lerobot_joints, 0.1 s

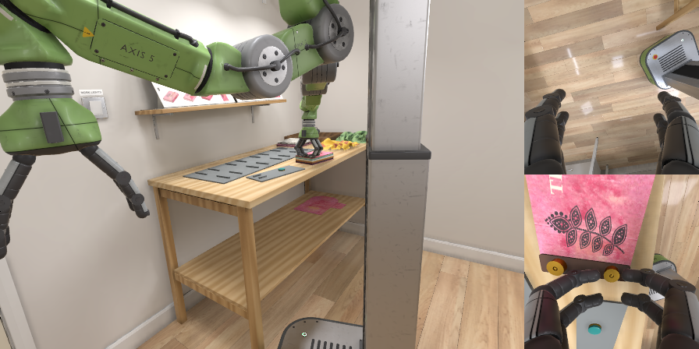R joints 77 -6 72 14 35 -102 157, 189 -606 37, 4 10 -99, -93 38 0, 26, tips 19 -21 130, 18 20 130, -18 20 131, -18 -20 130. L joints 56 -30 88 52 124 142 124, 291 509 194, 0 0 -100, -56 -83 0, 126, tips 18 74 147, 18 -74 147, -18 -74 147, -18 74 147. Torso joints 794. Base. Camera -43 743 324, 32 -91 -25, -95 -31 -7
{"right_j1.pos": 77.1, "right_j2.pos": -6.3, "right_j3.pos": 72.2, "right_j4.pos": 13.9, "right_j5.pos": 35.2, "right_j6.pos": -102.2, "right_j7.pos": 156.5, "right_grip.pos": 20, "right_thumb_x.pos": 18.7, "right_thumb_y.pos": -21.4, "right_thumb_z.pos": 130.5, "right_index_x.pos": 18.4, "right_index_y.pos": 20.4, "right_index_z.pos": 130.1, "right_middle_x.pos": -18.4, "right_middle_y.pos": 20.1, "right_middle_z.pos": 130.5, "right_ring_x.pos": -18.4, "right_ring_y.pos": -19.8, "right_ring_z.pos": 130.2, "left_j1.pos": 56.2, "left_j2.pos": -30.0, "left_j3.pos": 87.6, "left_j4.pos": 52.5, "left_j5.pos": 124.3, "left_j6.pos": 142.4, "left_j7.pos": 123.7, "left_grip.pos": 100, "left_thumb_x.pos": 18.4, "left_thumb_y.pos": 74.0, "left_thumb_z.pos": 146.6, "left_index_x.pos": 18.4, "left_index_y.pos": -74.1, "left_index_z.pos": 146.5, "left_middle_x.pos": -18.4, "left_middle_y.pos": -74.1, "left_middle_z.pos": 146.5, "left_ring_x.pos": -18.4, "left_ring_y.pos": 74.1, "left_ring_z.pos": 146.5, "t1.pos": 793.6, "forward.pos": 0.0, "left.pos": 0.0, "turn_left.pos": 0.0}

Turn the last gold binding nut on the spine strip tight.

{"right_j1.pos": 77.0, "right_j2.pos": -6.4, "right_j3.pos": 71.9, "right_j4.pos": 15.0, "right_j5.pos": 34.9, "right_j6.pos": -103.9, "right_j7.pos": 146.5, "right_grip.pos": 20, "right_thumb_x.pos": 18.7, "right_thumb_y.pos": -21.3, "right_thumb_z.pos": 130.6, "right_index_x.pos": 18.4, "right_index_y.pos": 19.9, "right_index_z.pos": 130.1, "right_middle_x.pos": -18.4, "right_middle_y.pos": 20.3, "right_middle_z.pos": 130.5, "right_ring_x.pos": -18.4, "right_ring_y.pos": -19.2, "right_ring_z.pos": 130.4, "left_j1.pos": 56.2, "left_j2.pos": -30.0, "left_j3.pos": 87.6, "left_j4.pos": 52.5, "left_j5.pos": 124.3, "left_j6.pos": 142.4, "left_j7.pos": 123.7, "left_grip.pos": 100, "left_thumb_x.pos": 18.4, "left_thumb_y.pos": 74.0, "left_thumb_z.pos": 146.6, "left_index_x.pos": 18.4, "left_index_y.pos": -74.1, "left_index_z.pos": 146.5, "left_middle_x.pos": -18.4, "left_middle_y.pos": -74.1, "left_middle_z.pos": 146.5, "left_ring_x.pos": -18.4, "left_ring_y.pos": 74.1, "left_ring_z.pos": 146.5, "t1.pos": 793.6, "forward.pos": -0.1, "left.pos": -0.1, "turn_left.pos": 0.0}
